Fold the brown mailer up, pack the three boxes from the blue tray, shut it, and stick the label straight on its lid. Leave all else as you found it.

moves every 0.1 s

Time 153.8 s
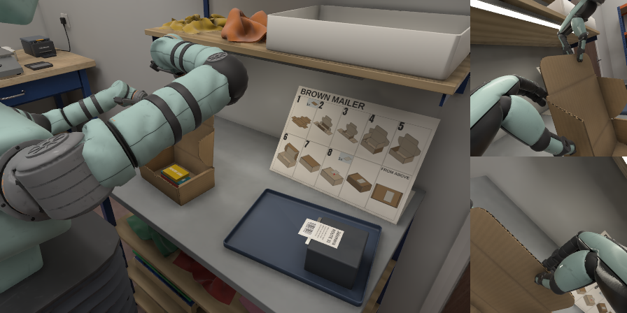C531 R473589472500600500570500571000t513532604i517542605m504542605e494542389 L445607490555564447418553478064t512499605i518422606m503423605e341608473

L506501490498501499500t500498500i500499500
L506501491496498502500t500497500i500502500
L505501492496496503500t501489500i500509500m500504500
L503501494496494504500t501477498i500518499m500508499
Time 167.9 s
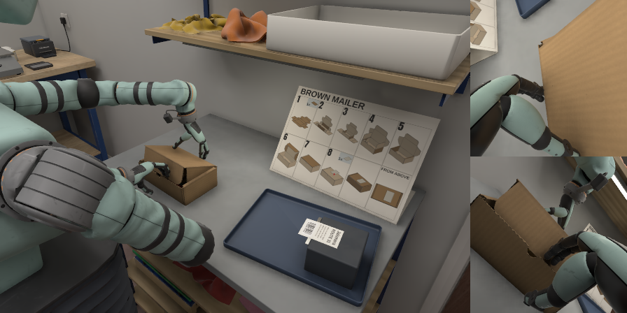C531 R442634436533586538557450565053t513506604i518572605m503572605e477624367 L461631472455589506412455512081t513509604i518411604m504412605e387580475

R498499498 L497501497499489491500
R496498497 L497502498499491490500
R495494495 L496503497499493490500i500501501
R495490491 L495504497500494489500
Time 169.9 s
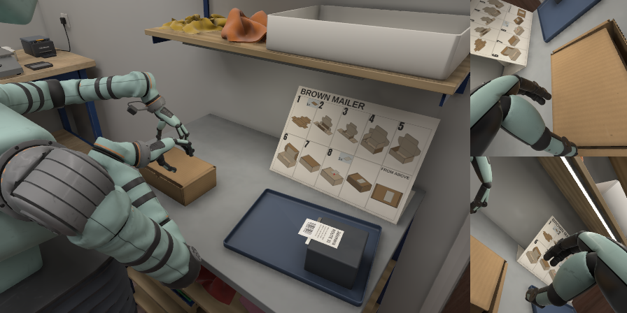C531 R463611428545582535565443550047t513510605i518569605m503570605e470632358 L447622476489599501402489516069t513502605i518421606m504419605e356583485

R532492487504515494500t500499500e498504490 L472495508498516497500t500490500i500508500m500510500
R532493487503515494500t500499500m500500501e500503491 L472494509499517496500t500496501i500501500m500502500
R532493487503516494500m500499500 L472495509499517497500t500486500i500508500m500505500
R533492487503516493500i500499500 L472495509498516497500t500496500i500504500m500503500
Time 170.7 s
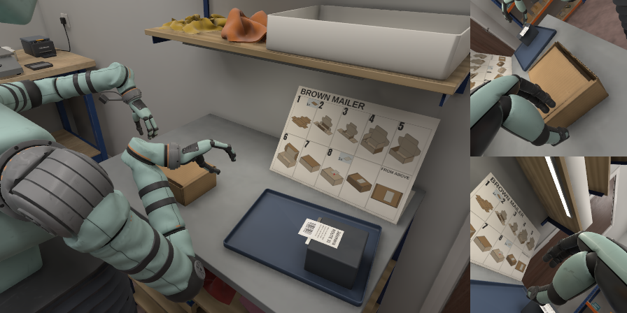C531 R494606416571569511569428511040t513514605i518565605m503567605e472632351 L425619484501600500418501557031t513482605i517439606m504439605e337583484

R530504481500515493500t500499500i500501500m500499500 Lt500500499i500503500m500502500
R530505480500516494500t500499500i500501500m500499500 Lt500497499i500504499m500502499
R529504480500515494500i500501500e507498490 Lt501488497i500510498m500506499
R529504480500515493500t500501500i500499500 Lt500499500i500501500m500502500
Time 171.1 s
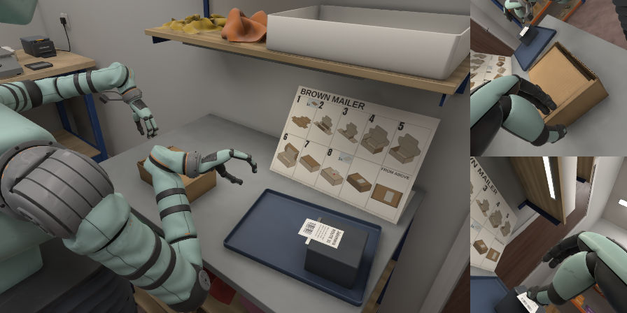C531 R506608408577563496563422497040t513513605i518566605m503566605e475632346 L425619484500600500418500557024t513479604i517444605m504441605e337583484

R529505481500515494500t500505500i500496500m500498500 Lt500496500i500502500m500502500
R530505481499515494500t500501500i500498500 Lt499506502i500495502m500499501
R530505481498515494500t500505500i500497500m500498500 Li500497501
R529506481498515494500t500501500i500499500m500499500
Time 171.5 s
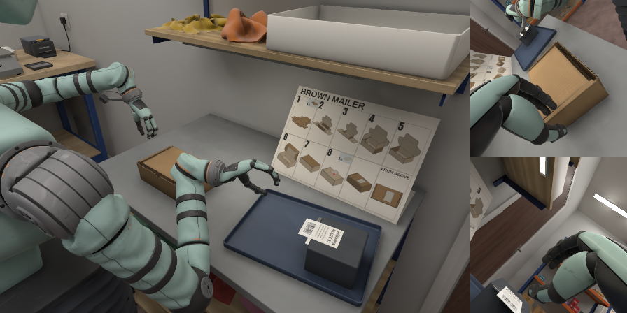C531 R521611398580554474552416484035t513516605i518563605m503564605e477631343 L425619484500600500418500557025t513479605i518442606m504441605e337583484

R528508481498515494500t500499500i500499500
R526512483498514495500t500499500m500499500
R520521487498511496500
R514529491499508497500t500501500i500499500
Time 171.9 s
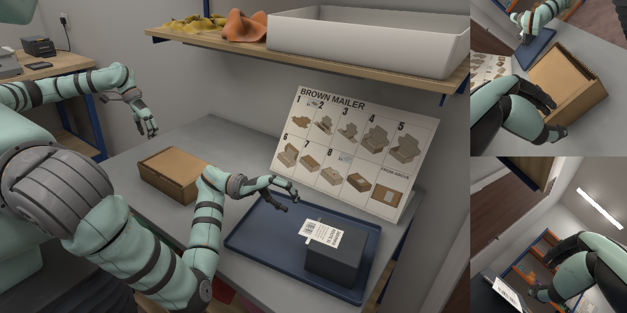C531 R532619391577547457541412477035t513516605i518563605m503563605e476632342 L425619484500600500418500557026t513480605i518441606m504441605e337583484

R508533495500504499500m500499500
R504531497
R501518497
hold
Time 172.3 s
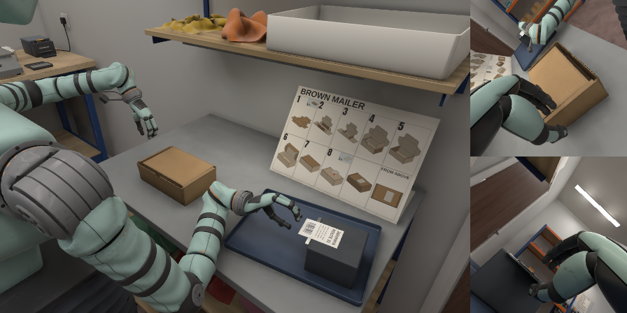C531 R534630390576547455540412476033t513517605i518562605m503562605e472634342 L425619484500600500418500557026t513480605i518441606m504441605e337583484

hold
L499499499
hold
hold
L500499499
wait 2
R501499499
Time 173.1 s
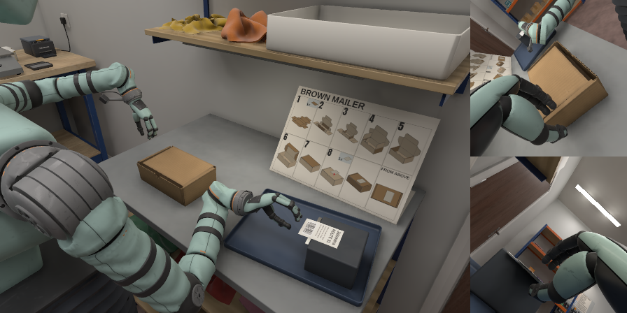C531 R534629390576547455541412476033t513517605i518562605m503562605e472634342 L425619484500600500418500557026t513480605i518441606m504441605e337584484

R508500495
R515500490t500503500i500497500m500497500e512494493
R516500489t500502500i500498500m500499500 L500499499
R513499491t500509498i500495499m500497499
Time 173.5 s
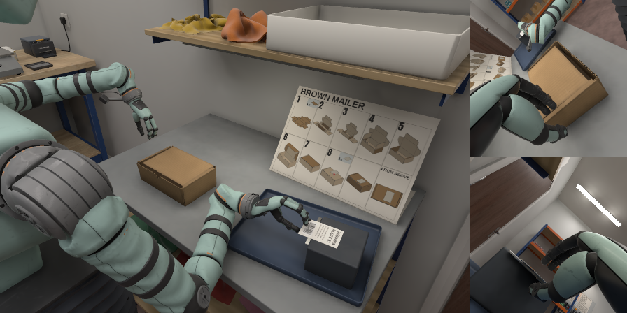C531 R538630387576547455541412476031t513518605i518560605m504561605e476632339 L425619484500600500418500557026t513480605i518441606m504441605e337584484

R507499495t500501500i500499500m500499500
Rt500507498i500495499m500497499
Rt500499501i500500501m500499501
Rt500502500i500499500m500499500
Rt500507499i500496499m500498500
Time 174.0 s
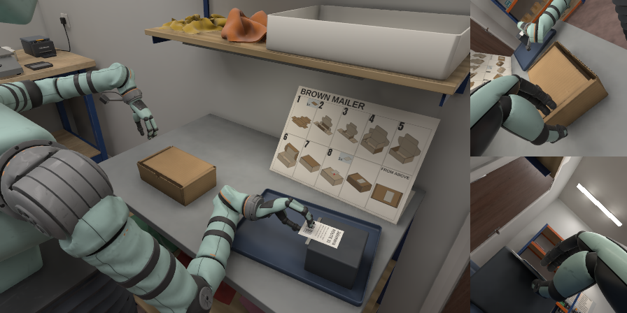C531 R541630386576547455541412476022t513523604i518557605m504559605e477631339 L425619484500600500418500557026t513480605i518441606m504441605e337584484

Rt500503500i500495500m500496500
Rt500503500m500496500
Rt500501501i500498501m500496500
Rt500502501i500495500m500495500
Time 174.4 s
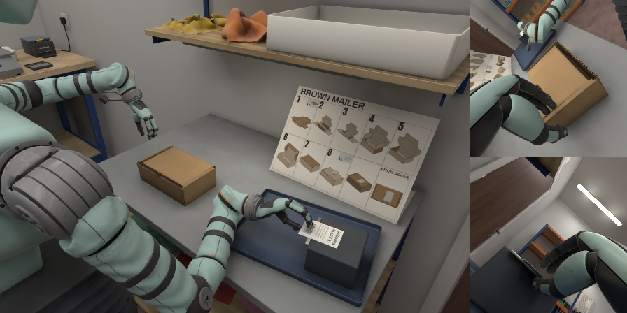C531 R541630386576547455541412476014t513527604i518552605m504555605e477631339 L425619484500600500418500557026t513480605i518441606m504441605e337584484

Rt500503500i500495500
Rt500504500i500494500m500496500
Rt500505500i500495500m500495500
Ri500494500m500495500
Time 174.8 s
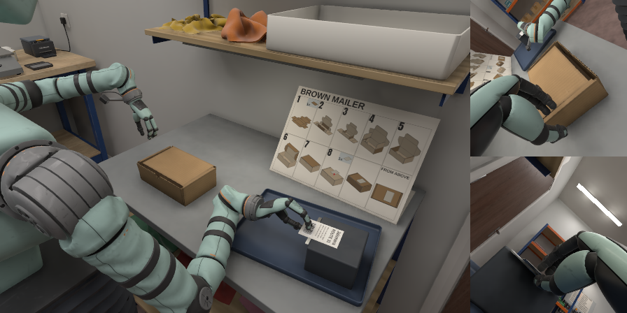C531 R541630386576547455541412476007t513530604i518547606m504550605e477631339 L425619484500600500418500557026t513480605i518441606m504441605e337584484

Rt500504500m500495500
Rt500505500i500498499m500495500
Rt500501500i500498499m500497500
R497497500t500508497i499492497m500499499
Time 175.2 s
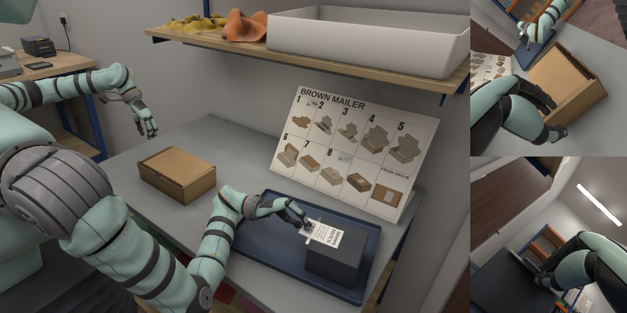C531 R541630386576547455541412476000t513532605i518544606m504545606e477631339 L425619484500600500418500557026t513480605i518441606m504441605e337584484

R494495502t501516493i499488495m500497497
R492493504t502520491i498486494m500496497
R489489505
R489483505i497489495
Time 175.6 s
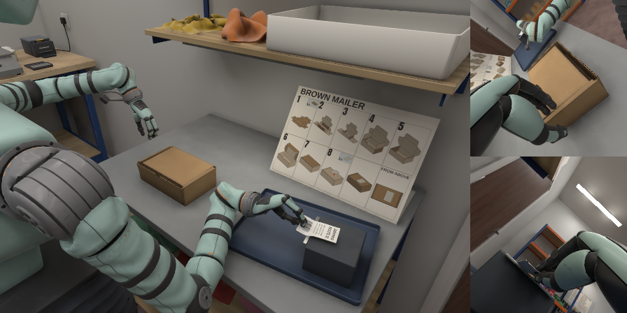C531 R538627387576547455541412476000t513534604i521539604m503545604e476632340 L425619484500600500418500557026t513480605i518441606m504441605e337584484

R493477503i496493496m501495497
R500467500t503511496i496499499m501496498
R504463497t503509497i497496498e517490501 L500498499
R504475496i498493497e513492500
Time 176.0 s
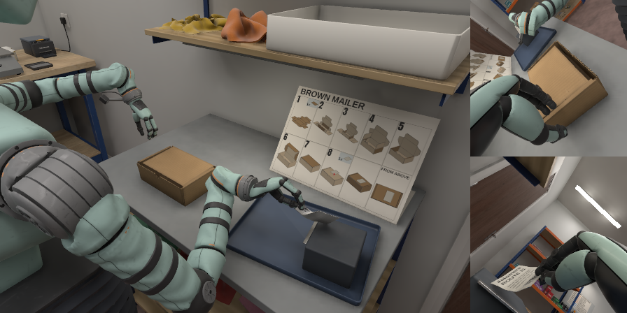C531 R537614388576547456541412476000t510538603i518539604m504545604e480630341 L425619484500600500418500557026t513480605i518441606m504441605e337584484

Ri499491496m500495498
Rt504510496
Rt504509496i497494497
R499496500i497496498
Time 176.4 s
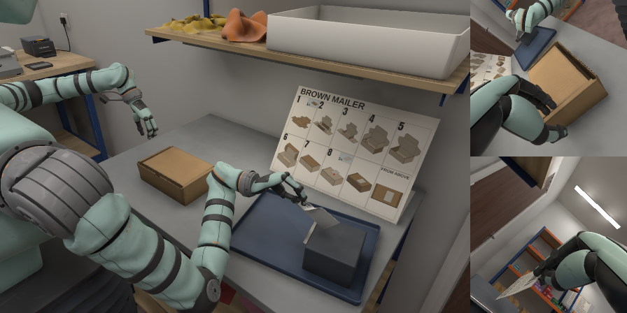C531 R538612388576547455541412476000t511538603i520536603m504544604e481629341 L425619484500600500418500557026t513480605i518441606m504441605e337584484

R497485502
R493474504501499500500t505509497i499494497
R486473507505497500500
R480478509510494500500
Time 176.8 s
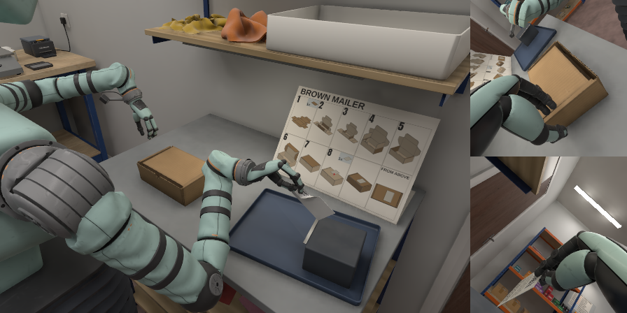C531 R534604390577549459542413474000t510539603i519537604m503544605e481628344 L425619484500600500418500557026t513480605i518441606m504441605e337584484

R477485510513492499500t505510496i498494497m500495498
R476492511514492499500t505512495i498493496m500494497e490505509
R477495511515492500500t505513494i498492496m501493497
R478497510515491500500m501493497
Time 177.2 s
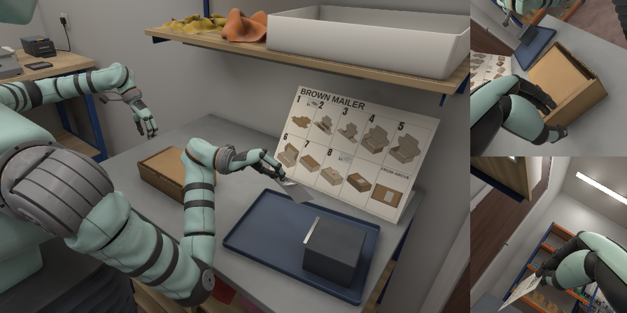C531 R524600396581555480546420462000t509539602i516537603m503545605e476631348 L425619484500600500418500557026t513480605i518441606m504441605e337584484

R477498510515491500500t507513494i500491496
R477498510515492500500
R478499510515492500500
R480500510515491500500i500495498m501492496
